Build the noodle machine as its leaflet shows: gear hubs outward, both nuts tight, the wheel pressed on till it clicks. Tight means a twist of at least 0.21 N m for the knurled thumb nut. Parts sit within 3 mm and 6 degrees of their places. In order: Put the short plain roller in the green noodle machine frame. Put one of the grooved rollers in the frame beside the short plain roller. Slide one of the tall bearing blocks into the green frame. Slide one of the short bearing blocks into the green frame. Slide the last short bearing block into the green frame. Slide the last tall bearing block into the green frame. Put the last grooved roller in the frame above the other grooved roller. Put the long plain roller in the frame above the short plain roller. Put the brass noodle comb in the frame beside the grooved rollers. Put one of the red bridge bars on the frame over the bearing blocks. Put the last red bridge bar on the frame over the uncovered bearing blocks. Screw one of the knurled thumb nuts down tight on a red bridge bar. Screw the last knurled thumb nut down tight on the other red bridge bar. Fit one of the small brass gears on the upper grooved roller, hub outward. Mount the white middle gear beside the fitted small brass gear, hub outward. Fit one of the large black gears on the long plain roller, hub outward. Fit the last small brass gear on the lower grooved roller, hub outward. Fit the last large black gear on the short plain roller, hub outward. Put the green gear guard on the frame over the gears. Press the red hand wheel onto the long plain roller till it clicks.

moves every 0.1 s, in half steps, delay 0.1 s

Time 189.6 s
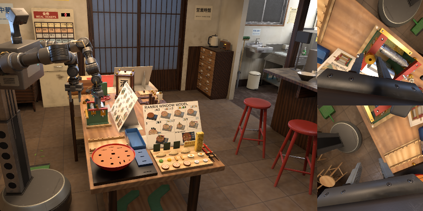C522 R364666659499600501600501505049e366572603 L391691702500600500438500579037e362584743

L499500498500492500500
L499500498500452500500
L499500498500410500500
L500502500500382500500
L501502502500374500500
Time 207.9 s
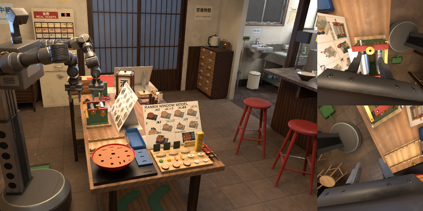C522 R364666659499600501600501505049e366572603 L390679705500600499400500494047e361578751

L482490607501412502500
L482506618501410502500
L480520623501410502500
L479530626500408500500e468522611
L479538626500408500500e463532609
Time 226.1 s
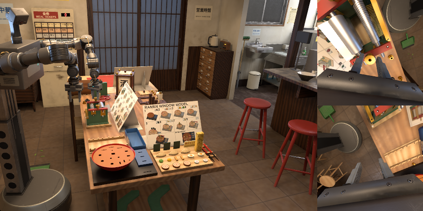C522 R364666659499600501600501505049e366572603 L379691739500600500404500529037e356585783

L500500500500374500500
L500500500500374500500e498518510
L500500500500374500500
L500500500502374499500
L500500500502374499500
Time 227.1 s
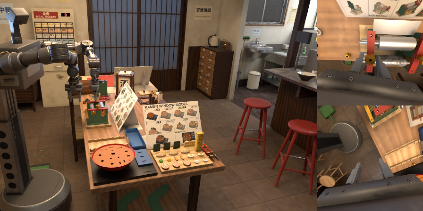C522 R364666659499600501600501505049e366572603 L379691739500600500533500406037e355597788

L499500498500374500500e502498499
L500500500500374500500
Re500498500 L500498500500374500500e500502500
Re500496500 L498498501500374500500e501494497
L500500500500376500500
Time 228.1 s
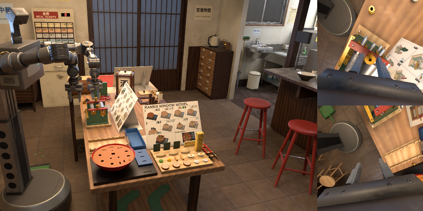C522 R364666659499600501600501505049e366572603 L379691739500600500573500568037e354597789

hold
L498498501500492500500
L497498499498500501486
L500500500
hold
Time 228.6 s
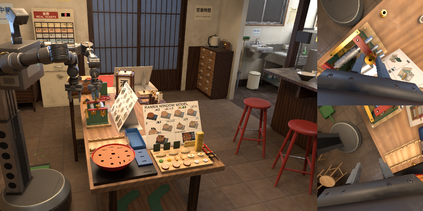C522 R364666659499600501600501505049e366572603 L379691739500600500553500585029e354599789

L500502500500500500500
hold
hold
L500502500500546500492
L500502500503592501500
L499502498502622499500e505478487
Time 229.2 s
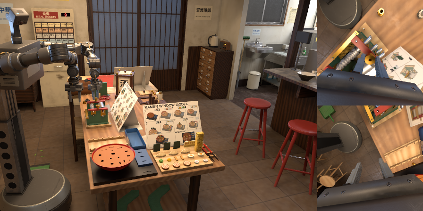C522 R364666659499600501600501505049e366572603 L379691739500600500567500574028e354598789

L499502498502626499500
L499502498500628500500
L499502498500628500500
L499502498500628500500e504474490
L499502498500626500500
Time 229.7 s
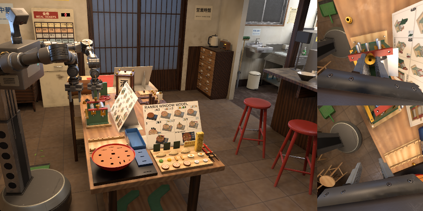C522 R364666659499600501600501505049e366572603 L379691739500600500595500469028e355593787

L499502498500626500500
L499502498500624500500
L499502498500626500500e504480488
L499502498500626500500
L499502498500626500500
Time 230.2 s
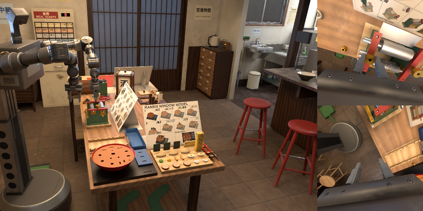C522 R364666659499600501600501505049e366572603 L379691739500600500531500405028e356588785

L497502499500626500500
L497502499500626500500e500496500
L497502499500624500500
L497502499500626500500e500502500
L498502501500628500500
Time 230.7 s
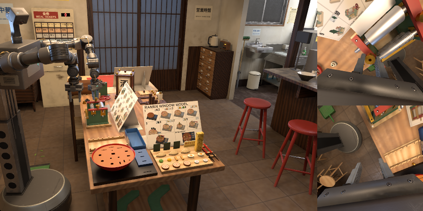C522 R364666659499600501600501505049e366572603 L379691739500600500434500425028e356585783

L498502501500628500500e499502503
L498502501500626500500e499504507
L500502500500626500500
L500500500500626500500e501502497
L500500500500626500500
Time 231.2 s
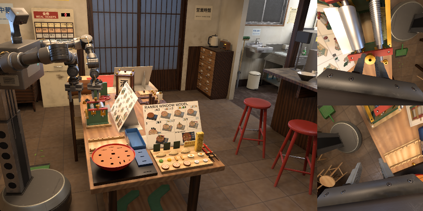C522 R364666659499600501600501505049e366572603 L379691739500600500402500520028e356585783

L500500500500618500510
L500500500500580500509
hold
hold
L500500500500492500500
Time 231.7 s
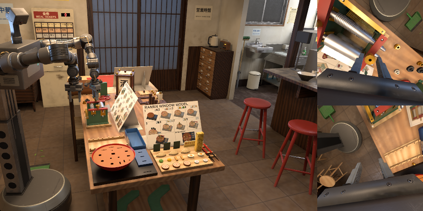C522 R364666659499600501600501505049e366572603 L379691739500600500436500577037e356583782

L500500500500454500500
L500500500500410500500
L500500500500382500500
L500500500500374500500
L500500500500374500500
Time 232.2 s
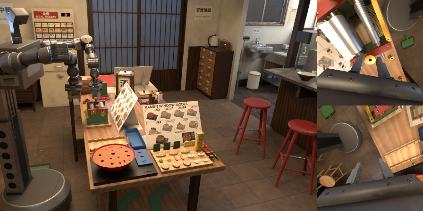C522 R364666659499600501600501505049e366572603 L379691739500600500402500518037e356588784

L500500500500374500500
L498500501500374500500
L500500500500374500500e498516510
L500500500500374500500
L500500500500374500500
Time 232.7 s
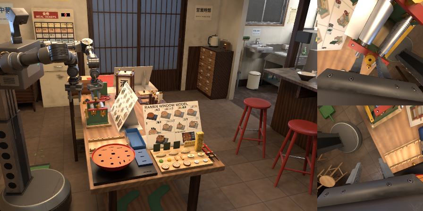C522 R364666659499600501600501505049e366572603 L379691739500600500428500431037e355592787

L500500500500374500500
L500500500500374500500
L500500500500374500500
L498500501500374500500e501512502
L500500500502374499500e502494495
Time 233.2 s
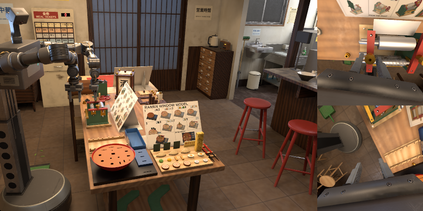C522 R364666659499600501600501505049e366572603 L379691739500600500524499403037e354598789

L500500500500376500500
Re499500498 L499500498500374500500e501502497
L500500500500374500500e501496497
L498500501500374500500
Re499498503 L498500501500374500500e500502500
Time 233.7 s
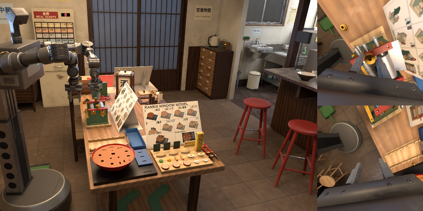C522 R364666659499600501600501505049e366572603 L379691739500600500596500472037e355597788

L498500501500372500500e502498499
L500498500500374500500
L500498500500376500500e500502500
Re502502499 L500500500498384501500e502494499
L502500499498420501500
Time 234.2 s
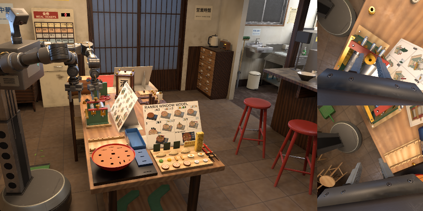C522 R364666659499600501600501505049e366571603 L379691739500600501572499569037e354598788

hold
L499498498500492500500
L497500499500500500486
hold
L500500500
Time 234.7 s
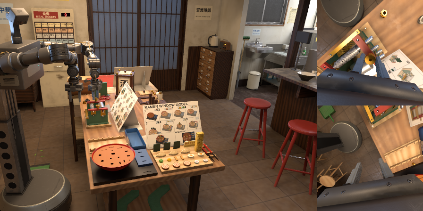C522 R364666659499600501600501505049e366572603 L379691739500600500552500585029e355597788

hold
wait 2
L499498498500544500490
L499498498500590500500e504478494
L499498498500618500500
L499498498500620500500
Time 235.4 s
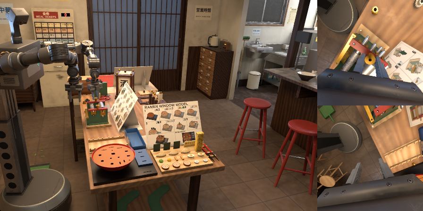C522 R364666659499600501600501505049e366572603 L379691739500600500580500560029e355596788

L499498498500620500500
L499498498500620500500e502478495
L497498499500620500500
L497498499500620500500
L499498498500620500500e502476490
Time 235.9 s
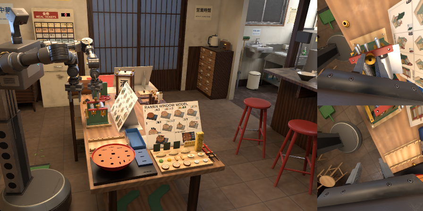C522 R364666659499600501600501505049e366572603 L379692739500600500590500457029e356590785

L499498498500620500500
L499498498500620500500
L499498498500620500500e503476486
L499498498500620500500e501488493
L497498499500620500500
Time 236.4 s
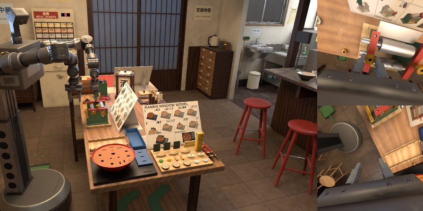C522 R364666659499600501600501505049e366572603 L379692739500600500522500402029e356586783

L497498499500620500500e499498503
L497498499500616500500e499504503
L499498498500596500500
L499498498500570500500
L499498498500554500500
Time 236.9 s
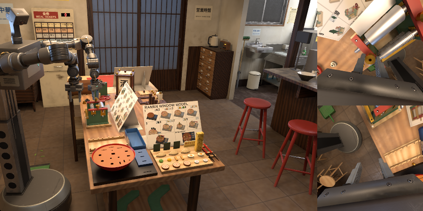C522 R364666659499600501600501505049e366572603 L379692739500600500437500422029e356585783

L499496498500550500500
L499496498500550500500e499506507
L497496499500550500500
L497496499500550500500
L497496499500550500500
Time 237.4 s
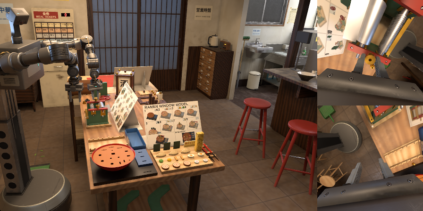C522 R364666659499600501600501505049e366572603 L379692739500600500411500455029e356585783

L497496499500550500500
L497496499500548500500
L499496498500538500500
L498498501500496500500
hold
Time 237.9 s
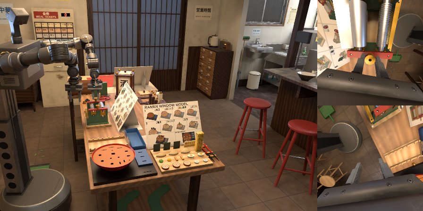C522 R364666659499600501600501505049e366572603 L379692739500600500401500486029e356584782

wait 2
L498500501500498500500
hold
L498498501500504500500
L498496501500508500500
L498496501500514500500
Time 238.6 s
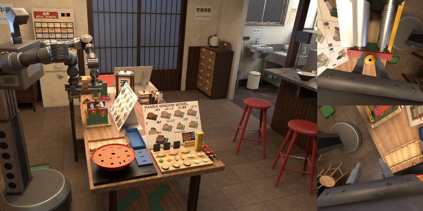C522 R364666659499600501600501505049e366572603 L379692739500600500402500481029e356585782

L498496501500518500500
L498496501500516500500e499502503
L498496501500512500500
L498496501500508500500
L497496499500506500500e499504507
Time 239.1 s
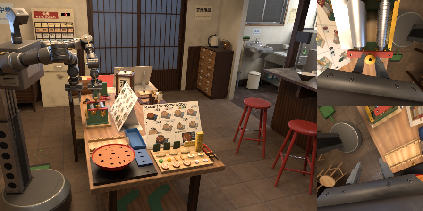C522 R364666659499600501600501505049e366572603 L379692739500600500400500491029e356585783

L497496499500506500500e499506507
L497496499500506500500e500506500
hold
hold
hold
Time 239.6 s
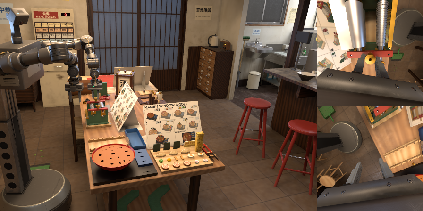C522 R364666659499600501600501505049e366572603 L379692739500600500400500494029e356586784

L497496499500506500500
L497494497500512500500
L497494497499514498500
L497494497500514500500
L497494497500512500500
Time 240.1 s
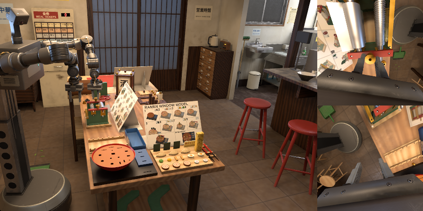C522 R364666659499600501600501505049e366572603 L379692739500600500400500501028e356586783

L497494497500512500500
L497494497500510500500
hold
hold
L497498499500500500500
hold
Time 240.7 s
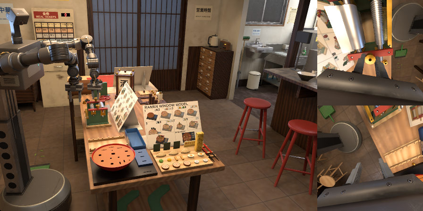C522 R364666659499600501600501505049e366572603 L379692739500600500400500507028e356585783

hold
hold
L497498499500500500510
L497498499500500500508
hold
hold
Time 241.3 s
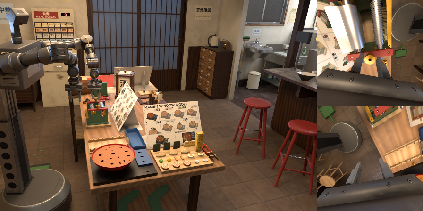C522 R364666659499600501600501505049e366572603 L379691739500600500400500507036e356585783

hold
hold
hold
L500480500500502500500
L498462501
L495454504500500500500
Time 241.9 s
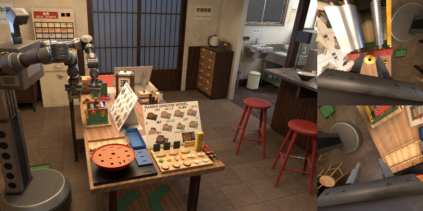C522 R364666659499600501600501505049e366572603 L378691739500600500400500507036e356585783

L486462514500496500500
L472476537500492500500
L456494561500488500500
L442526578498484501500e459528584
L435554583498482501500e455558590
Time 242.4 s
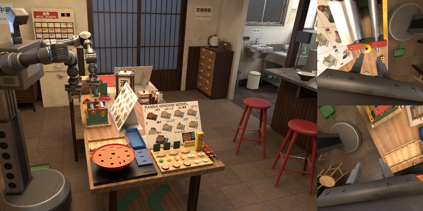C522 R364666659499600501600501505049e366572603 L374683745501600500400501503036e351579791

L432586576501480502500
L434604564501480502500e462598565
L437614546500482500500e463604552
L442614533500484500500
L450602521500488500500
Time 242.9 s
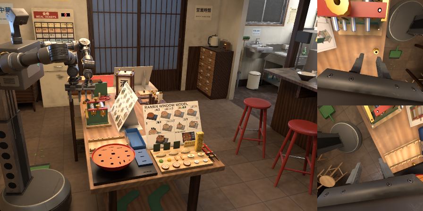C522 R364666659499600501600501505049e366572603 L358703762500600500401500487036e342598809

L460586514500490500500
L474562506500494500500
L487544501500496500500
L497522497
hold
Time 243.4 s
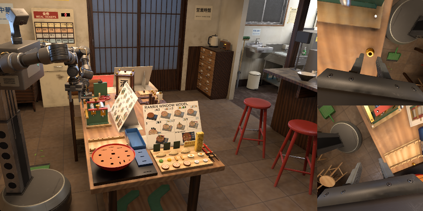C522 R364666659499600501600501505049e366572603 L350723765499600500402499480036e338614811

L500500500
hold
hold
hold
hold
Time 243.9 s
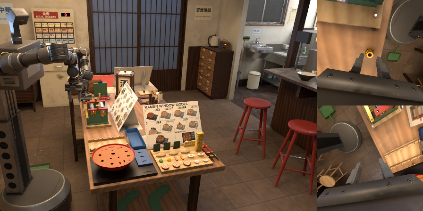C522 R364666659499600501600501505049e366572603 L350723765500600500402500480036e338614811

L501514497501498497500
L503528497
L502536499
L503532501500498500500e489534500
L500520500e488528503
L498508501
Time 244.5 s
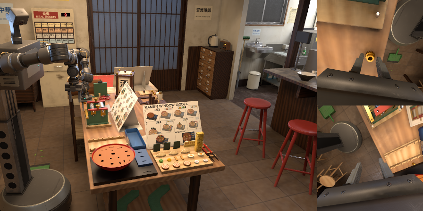C522 R364666659499600501600501505049e366572603 L350730765500600500402500478036e337620810

hold
L500498500500500500464
hold
L500500500
hold
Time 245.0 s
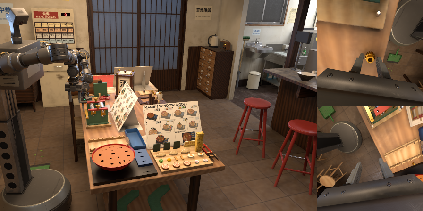C522 R364666659499600501600501505049e366572603 L350730765500600500402500478035e337620810

hold
hold
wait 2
L500488500
L500476500497498499500
L504464494485492495500
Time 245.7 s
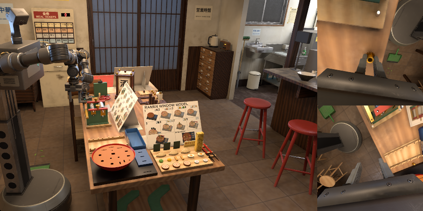C522 R364666659499600501600501505049e366572603 L350728765501600500403501478019e336619811

L506460489471486493500
L512462482450474488500
L521464476432466487500
L526462474419462488500
L530456473412462491500
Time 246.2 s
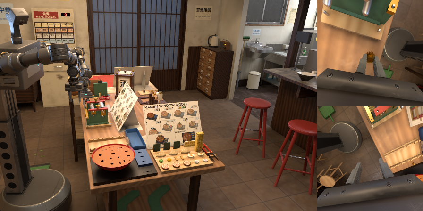C522 R364666659499600501600501505049e366572603 L353720761510594466408496461019e322617824

L529450477407462495500
L529446481407466500500
L528444490405472505500e452546505
L527444497405478507500e469564489
L524452501411484509500
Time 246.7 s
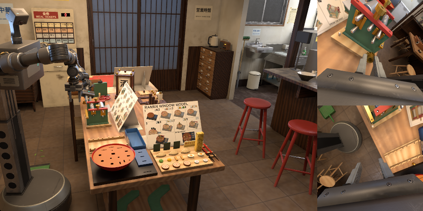C522 R364666659499600501600501505049e366572603 L360708756527547416422460452019e302624833

L521462498421490509500
L516476487440494507500
L513486475459498506500
L511494465477498503500
L511496465
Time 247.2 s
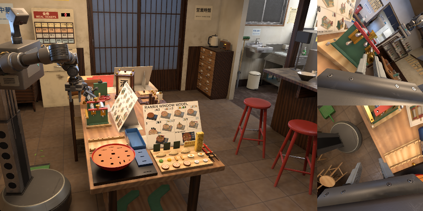C522 R364666659499600501600501505049e366572603 L365701754531502405427436475019e298643826

L508498477
L504500490
hold
hold
hold
hold
